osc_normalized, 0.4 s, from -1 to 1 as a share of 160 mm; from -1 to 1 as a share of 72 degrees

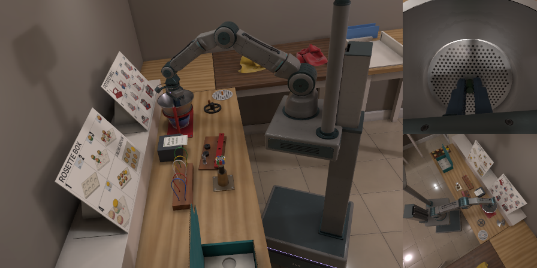R 690 60 107, 0 0 -100, 86 -50 0, 11. Base. Camera -164 1330 995, 41 -71 -58, -90 -42 -13

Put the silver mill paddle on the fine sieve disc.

[0.001, 0.000, -0.008, 0.000, 0.000, 0.000, 0.42, 0.000, 0.000, 0.000]
